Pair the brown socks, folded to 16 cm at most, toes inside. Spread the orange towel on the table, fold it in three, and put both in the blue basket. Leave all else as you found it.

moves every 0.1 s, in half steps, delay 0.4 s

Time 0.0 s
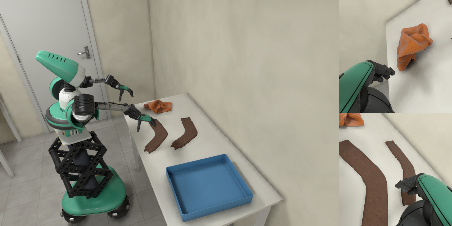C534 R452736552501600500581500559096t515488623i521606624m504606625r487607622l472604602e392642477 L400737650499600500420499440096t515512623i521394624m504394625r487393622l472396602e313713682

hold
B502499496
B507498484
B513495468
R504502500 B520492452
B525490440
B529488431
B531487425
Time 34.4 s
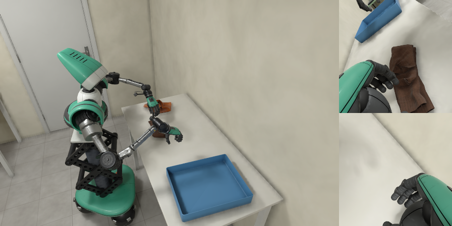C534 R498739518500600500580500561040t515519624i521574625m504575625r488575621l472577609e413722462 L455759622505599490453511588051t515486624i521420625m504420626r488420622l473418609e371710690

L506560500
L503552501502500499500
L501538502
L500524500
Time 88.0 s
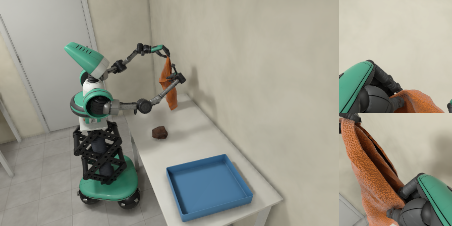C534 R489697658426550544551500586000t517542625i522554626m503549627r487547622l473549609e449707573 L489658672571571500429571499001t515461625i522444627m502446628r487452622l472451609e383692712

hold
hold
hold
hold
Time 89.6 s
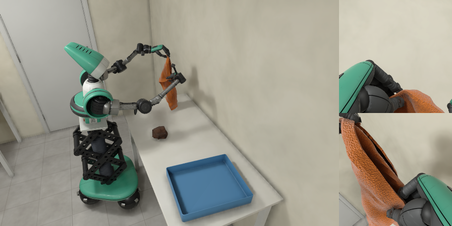C534 R489697658426550544551500586000t517542625i522554626m503549627r487547622l473549609e449707573 L489658672571571500429571499001t515461625i522444627m502446628r487452622l472451609e383692712

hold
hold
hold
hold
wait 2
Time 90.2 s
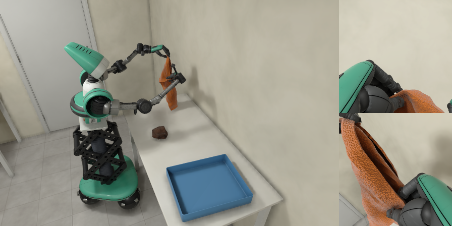C534 R489697658426550544551500586000t517542625i522554626m503549627r487547622l473549609e449707573 L489658672571571500429571499001t515461625i522444627m502446628r487452622l472451609e383692712

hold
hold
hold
R502498499501502497500 L503498501
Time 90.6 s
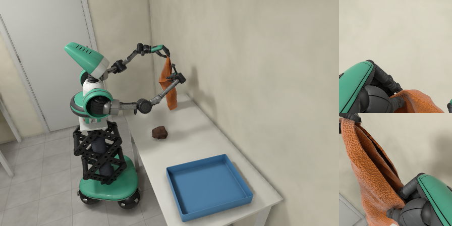C534 R489697658426550544551500586000t517542625i522554626m503549627r487547622l473549609e449707573 L489658672571571500429571499001t515461625i522444627m502446628r487452622l472451609e383692712

R506496498500502496500 L505498502
R513492495499504492500 L509500505
R517486495499506487500i497473486 L511502506
R524484495500508483500 L515502509
R527482493500510478500 L520502511
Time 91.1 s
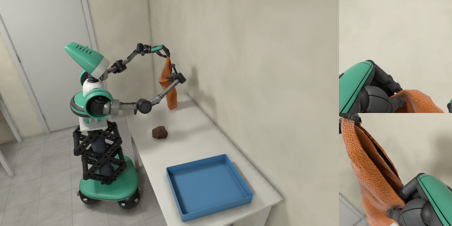C534 R489697658426550545551499586000t517542625i522554626m503549627r487547622l473549609e449707573 L490658672571571500429571499001t515461625i522444627m502446628r487452622l472451609e383692712

R533478491498514475500 L524502516e505494496
R539474489499516472500 L528504517e505494496
R542470487499516470500 L531502518
R547472487499518466500 L532504519
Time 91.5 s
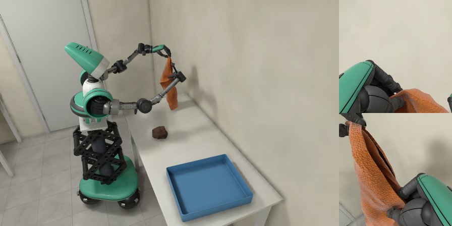C534 R493695657432556547554496584000t517542625i521554626m503549627r487547622l473549609e449705572 L492658673570571500429570500001t515461625i522444627m502446628r487452622l472451609e384692711

R549468489498520464500 L534504521
R547468489498520464500 L535504522
R546466490498518464500t505544472 L534504521
R545466493498518464500 L534504521
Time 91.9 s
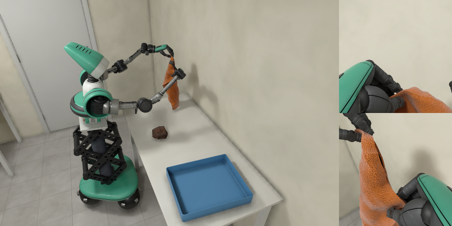C534 R501691655448568552561486578000t517542625i521554626m503549627r487547622l473549609e451702570 L498659677570571500429570499001t515461625i522444627m502446628r487452622l472451609e386691710

R546464496499518466500 L534504521
R545464499499520466500 L534504521
R545464499500520463500 L535504522501500497500
R544462502500518463500 L534504521
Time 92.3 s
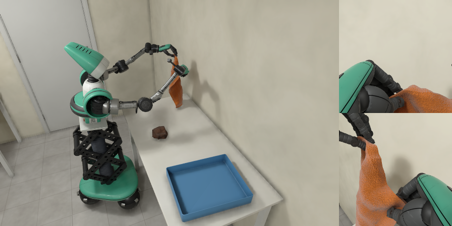C534 R512685653474578557565471570000t517542625i521554626m503549627r487547622l473549609e452699567 L505660681570571500429570500001t515461625i522444627m502446628r487452622l472451609e389690708

R542462502499518466500 L532504521
R541462505499518466500 L534504521
R539464506499518466500 L532504521
R537466506500516468500 L529502518
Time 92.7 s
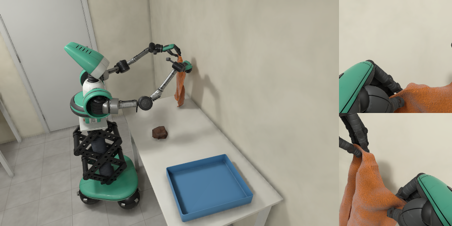C534 R523678653501582557564456562000t517543624i521554626m503549627r487547622l473549609e452697567 L512661685571571500429571500001t515461625i522444627m502446628r487452622l472451609e392689705

R532472504499514472500 L526502515
R528474504499512477500 L521504513
R522480502499512481500 L517502510
R518482501500510485500 L515500509
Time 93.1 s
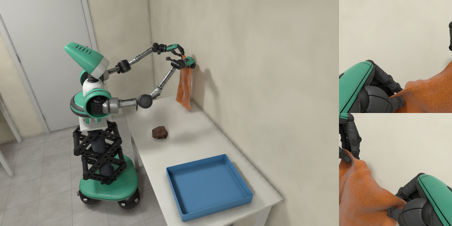C534 R532670653527579555559441555000t517543624i521554626m503549627r487547622l473549609e452694568 L519662689571571500429571500001t515461625i522444627m502446628r487452622l472451609e396687701

R513488501502506488500 L511500506
R509492501501504493500 L506500504
R504496500500502496500
L500498500
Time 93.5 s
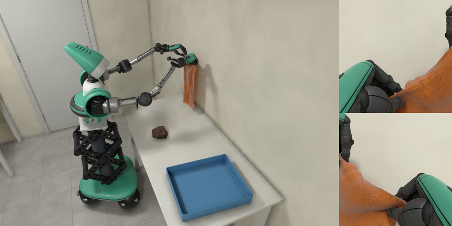C534 R539665654545574551553433551000t516543624i522555627m503549627r487547622l473549609e452691569 L524663692571571500429571500001t515461625i522444627m502446628r487452622l472451609e398686697

R498498501
hold
hold
hold
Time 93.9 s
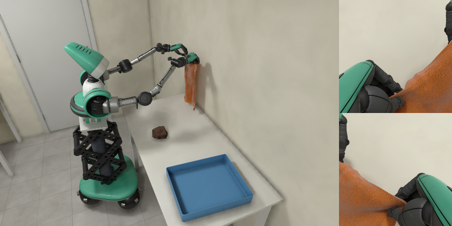C534 R542664654551571549551429549000t516543624i522555627m503549627r487547622l473549609e452691570 L526663693571570500430571500001t515461625i522444627m502446628r487452622l472451609e399685696

hold
hold
hold
hold
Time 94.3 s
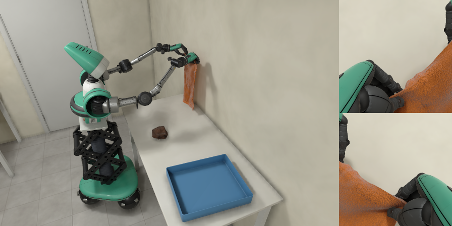C534 R542663654551570549550429549000t516543624i522555627m503549627r487547622l473549609e452691570 L526663693571570500430571500001t515461625i522444627m502446628r487452622l472451609e399685696

hold
hold
hold
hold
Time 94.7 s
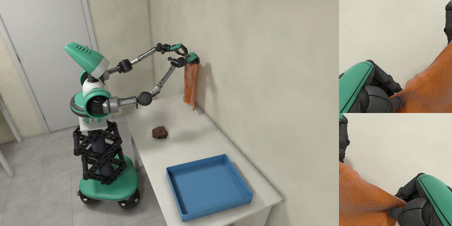C534 R542664654551570549550429549000t516543624i522555627m503549627r487547622l473549609e452691570 L526663693571570500430571500001t515461625i522444627m502446628r487452622l472451609e399685696

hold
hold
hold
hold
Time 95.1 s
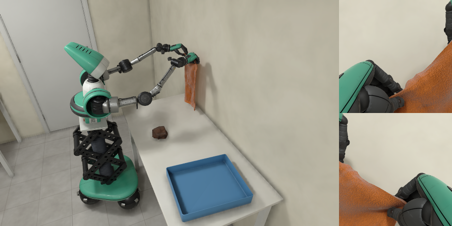C534 R542664654551570549550429549000t516543624i522555627m503549627r487547622l473549609e452691570 L526663693571570500430571500001t515461625i522444627m502446628r487452622l472451609e399685696

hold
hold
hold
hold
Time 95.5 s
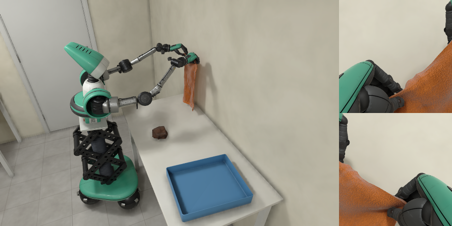C534 R542664654551570549550429549000t516543624i522555627m503549627r487547622l473549609e452691570 L526663693571570500430571500001t515461625i522444627m502446628r487452622l472451609e399685696

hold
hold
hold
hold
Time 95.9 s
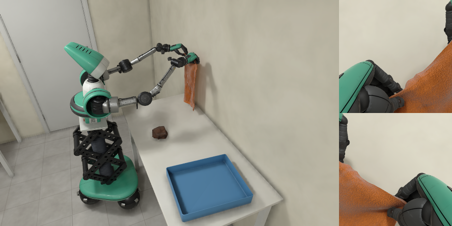C534 R542664654551570549550429549000t516543624i522555627m503549627r487547622l473549609e452691570 L526663693571570500430571500001t515461625i522444627m502446628r487452622l472451609e399685696

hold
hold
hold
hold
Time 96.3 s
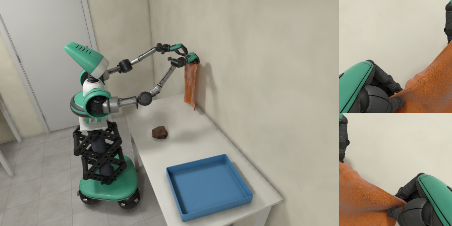C534 R542664654551570549550429549000t516543624i522555627m503549627r487547622l473549609e452691570 L526663693571570500430571500001t515461625i522444627m502446628r487452622l472451609e399685696

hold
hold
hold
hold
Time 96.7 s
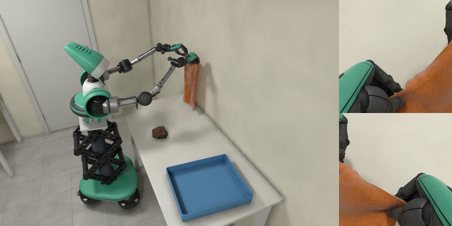C534 R542664654551570549550429549000t516543624i522555627m503549627r487547622l473549609e452691570 L526663693571570500430571500001t515461625i522444627m502446628r487452622l472451609e399685696

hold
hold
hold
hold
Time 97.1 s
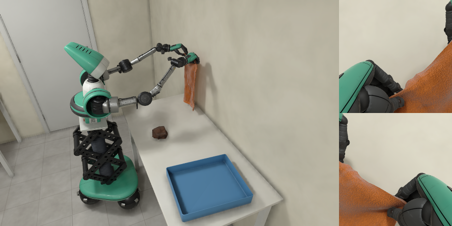C534 R542664654551570549550429549000t516543624i522555627m503549627r487547622l473549609e452691570 L526663693571570500430571500001t515461625i522444627m502446628r487452622l472451609e399685696

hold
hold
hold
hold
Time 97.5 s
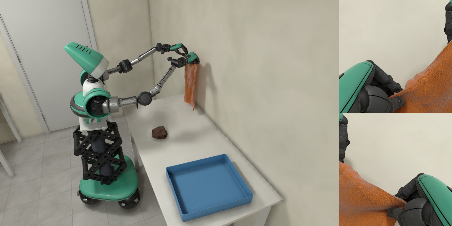C534 R542664654551570549550429549000t516543624i522555627m503549627r487547622l473549609e452691570 L526663693571570500430571500001t515461625i522444627m502446628r487452622l472451609e399685696

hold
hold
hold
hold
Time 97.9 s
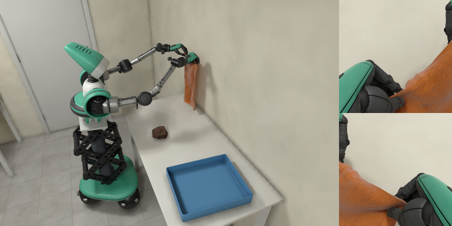C534 R542664654551570549550429549000t516543624i522555627m503549627r487547622l473549609e452691570 L526663693571570500430571500001t515461625i522444627m502446628r487452622l472451609e399685696

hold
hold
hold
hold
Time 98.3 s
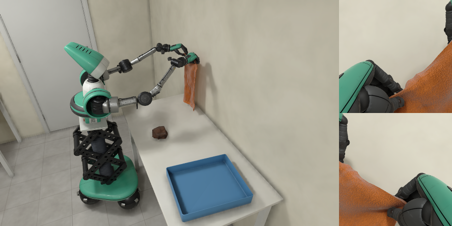C534 R542664654551570549550429549000t516543624i522555627m503549627r487547622l473549609e452691570 L526663693571570500430571500001t515461625i522444627m502446628r487452622l472451609e399685696

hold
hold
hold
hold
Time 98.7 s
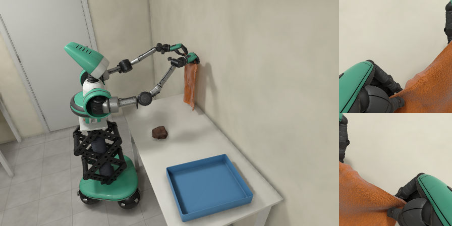C534 R542664654551570549550429549000t516543624i522555627m503549627r487547622l473549609e452691570 L526663693571570500430571500001t515461625i522444627m502446628r487452622l472451609e399685696

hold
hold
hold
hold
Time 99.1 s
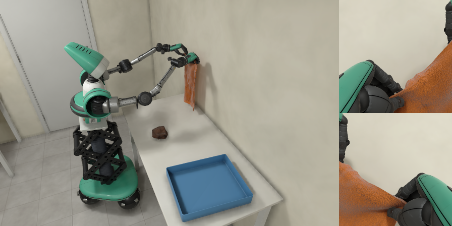C534 R542664654551570549550429549000t516543624i522555627m503549627r487547622l473549609e452691570 L526663693571570500430571500001t515461625i522444627m502446628r487452622l472451609e399685696

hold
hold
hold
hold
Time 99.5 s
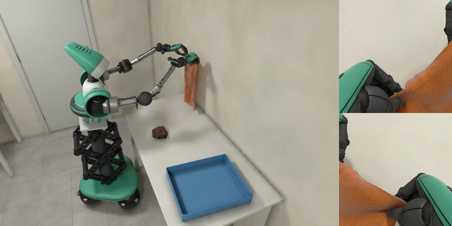C534 R542664654551570549550429549000t516543624i522555627m503549627r487547622l473549609e452691570 L526663693571570500430571500001t515461625i522444627m502446628r487452622l472451609e399685696

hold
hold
R497498499 L497500499
R490502496498500501500 L491502495
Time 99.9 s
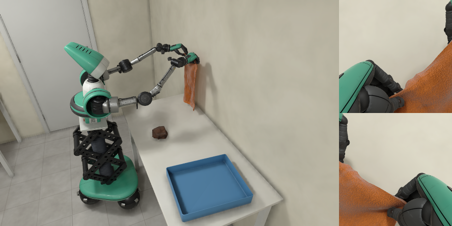C534 R542664654551570549550429549000t516543624i522555627m503549627r487547622l473549609e452691570 L526663693571570500430571500001t515461625i522444627m502446628r487452622l472451609e399685696

R481508490e507516480 L482508492501500502500
R466518486497500503500 L464516486500500504500
R450526479496500506500 L450524479499500507500e463524543
R434532475494500507500 L437532472499500509500
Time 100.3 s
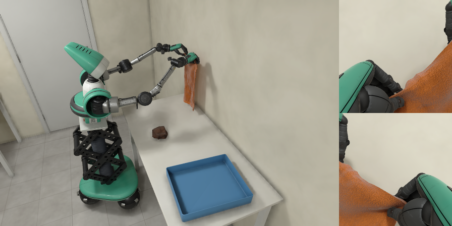C534 R541663654551570549550429549000t516543624i522555627m503549627r487547622l473549609e452691570 L526663693571570500430571500001t515461625i522444627m502446628r487452622l472451609e399685696

R425538470494500507500 L427538469499500509500
R423542469492498507500 L424544468500500511500
R424546468491498510500 L424546468500500511500
R425550470491500510500 L429548468499502513500
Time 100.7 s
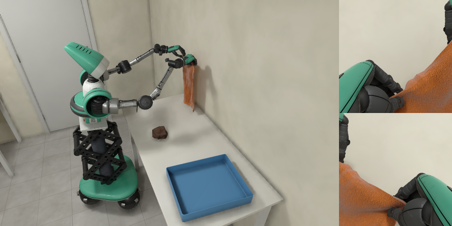C534 R535667652550572548552431550000t516543624i522555627m503549627r487547622l473549609e453697565 L519667691569572500428569500001t515461625i522444627m502446628r487452622l472451609e395689701

R428556471491500510500 L430554470500502515500
R430562472489500511500 L432560471500500515500
R435566473487498512500 L434566471500500515500e456518524
R436572474488498513500 L437572472499500518500
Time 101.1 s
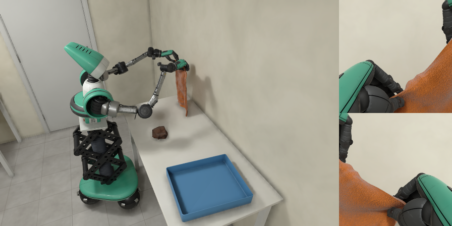C534 R520675646546577545555436553000t516543624i522555627m503549627r487547622l473549609e452708555 L505675685565576501424565499001t515461625i522444627m502446628r487452622l472451609e386696710

R437574474488500513500e483530457 L437574474499500520500
R437576474486500514500 L439576473499500520500t507453471
R437576474486500512500 L439576473500502517500
R438578475486500514500 L439576473500502517500
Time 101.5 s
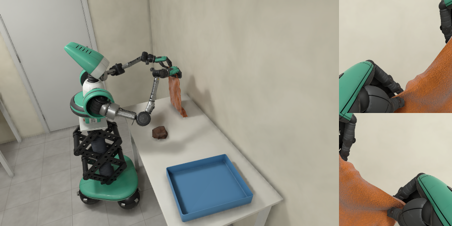C534 R506687640541582539559443557000t516543624i522555627m503549627r487547622l473549609e449717547 L491687679557582501418557499001t515462625i522444627m502446628r487452622l472451609e377701715

R438576475486500514500 L440576475499500518500
R438574475486500514500 L440574475499500520500
R438574475486500514500 L439576473500500522500
R438576475485498517500 L439576473500500522500e474506506
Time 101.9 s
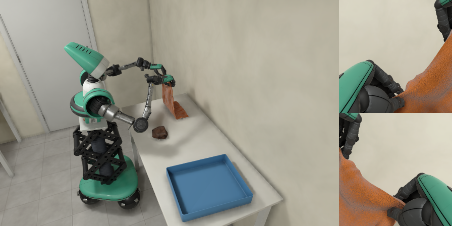C534 R493703634534588533563453561000t517543624i522555627m503549626r487547622l473549609e445724538 L478703673547588500412547499001t515462625i522445627m502447628r487452622l472451609e369704719

R438576475483498518500 L439576473499500524500
R438574475482500520500 L440574475498500527500
R438574475482500520500 L439574473498502527500
R438574475482500520500 L439576473498502527500
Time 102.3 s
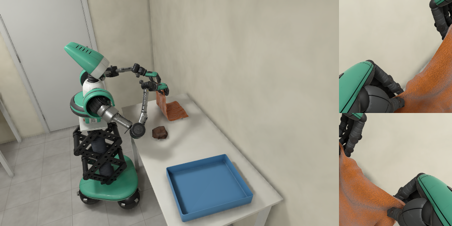C534 R481718629526593525567464565000t517543624i522555627m503549626r487547622l473549609e440729532 L465718668536593500407536499001t515462625i522445627m502447628r487452622l472451609e362708720

R438574475482500520500 L439576473498500527500
R438572475482500520500 L441574472498500527500
R438572475482498520500 L439572473498500527500
R436570476483498522500 L439570473496500528500
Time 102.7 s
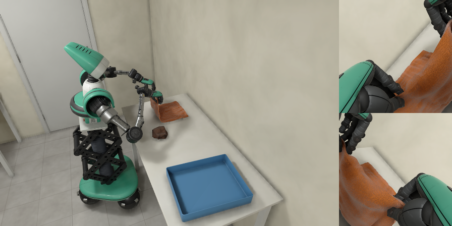C534 R468733624513598514571481568000t517543624i522555627m504549626r487547622l473549609e435733527 L452734663519598499402519499001t515462625i522445627m502447628r487452622l472451609e358710721

R436566474485500521500 L437566474495500526500
R436562474488500522500 L437562474495502524500e487510499
R437558474489500522500 L437558472492500523500e483508500
R441552477491500521500 L442552474491500521500
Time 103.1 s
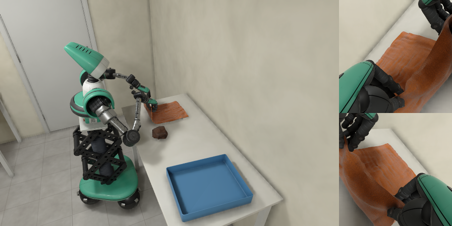C534 R454748619500600502572499570000t517543624i522555627m504549626r487547622l473549609e430736523 L439749657502600498400502499001t515462625i522445627m502447628r487452622l472451609e356714720

R448546478492500518500 L448548478492500518500
R458538482493500516500 L458540482493500516500
R469528487495500513500 L469530487495500513500
R479518491496500510500 L479520491496500510500
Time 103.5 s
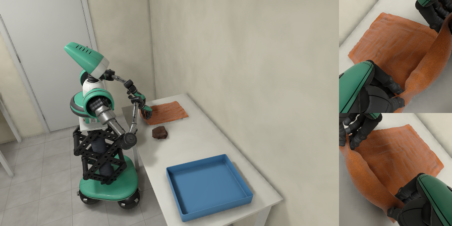C534 R441761613485599494571515569000t517543624i522555627m504549626r487547622l473549609e425739519 L426762652485599494401485500001t515462625i522445627m502447628r487452622l472451609e353716720

R487512495 L488512496499500507500
R495506498499500503500
hold
hold
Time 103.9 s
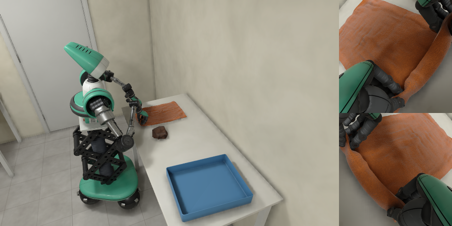C534 R432769609474596489568526568000t517543624i522555627m504549626r487547622l473549609e420740516 L416770648474596489403474501001t515462625i522445627m502447627r487452622l472451609e350718719

hold
Rt504538477i497475488m502489493r500502500l499502500 Lt505457476i497526487m503515491r500498500l500498500
Rt501517491i499492496m501503498r499511501l498510501 Lt502478490i499510495m502502496r499489501l498492501
Rt499489499i499512500m500518499r500521501l497520501 Lt500505498i499489499m502486498r499479500l499482501
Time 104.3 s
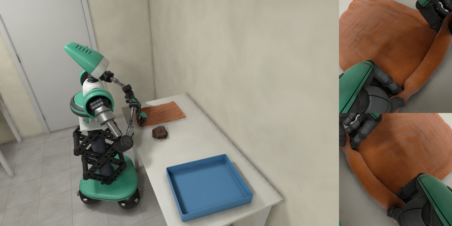C534 R430771609471595488568529568000t517543624i522555627m504549626r487547622l473549609e420741515 L414771647471595489404471501001t515462625i522445627m502447627r487452622l472451609e350719719

Rt498477501i499514499m501523501r500518500l500518500 Lt500516499i499485499m502483498r500479500l500480500
Rt498472501i499516498m502520500r501514499l502515499 Lt499519500i499483498m501484498r501486499
Rt499483501i500510499m502511500r501507499l502508499 Lt500516501i500489499r501493499l501492499
Rt500495500i500504500m501504500l501505500 Lt500505500i500497499m500497500l501495500
Rt500501500i500499500m500501500r500502500 Li500501500r500499500l501497500
